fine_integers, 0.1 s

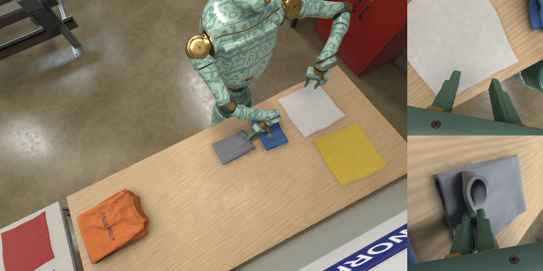R 397 -131 848, 6 -72 -69, -1 -69 72, 7. L 330 295 1012, 6 -6 -100, -70 -71 0, 42. Base. Camera 765 -480 2189, -36 8 -93, 44 89 -9
39700,-13130,84805,23345,121,716,739,32957,29498,101241,28732,-11824,1248,4222,0,0,0

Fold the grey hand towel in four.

39731,-13107,84865,23324,126,713,2239,32954,29493,101244,28733,-11825,1248,4222,0,9,-1
